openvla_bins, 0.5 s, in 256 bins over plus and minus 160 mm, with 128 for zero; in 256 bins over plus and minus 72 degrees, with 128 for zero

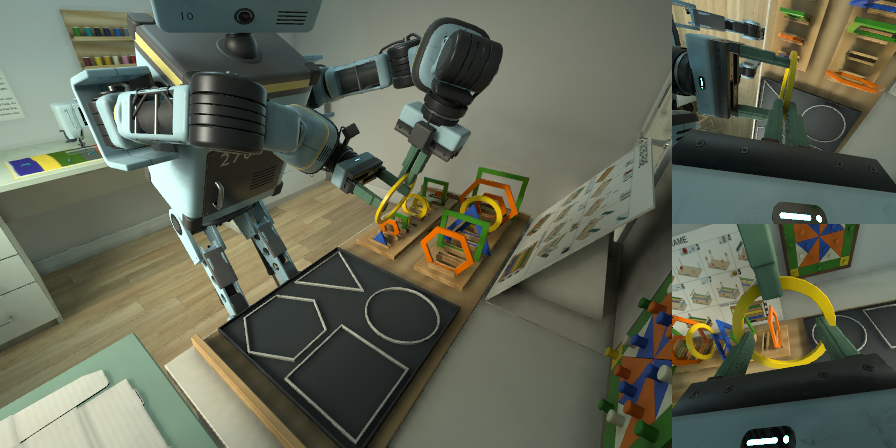R 117 -55 633, 73 59 -35, -63 39 -67, 82. L 137 -92 592, -26 70 67, 72 60 -35, 6. Base. Camera 1253, -1 -86 -51

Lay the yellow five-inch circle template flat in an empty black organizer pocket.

128 128 128 128 128 128 199 128 128 128 128 128 128 45 128 128 128
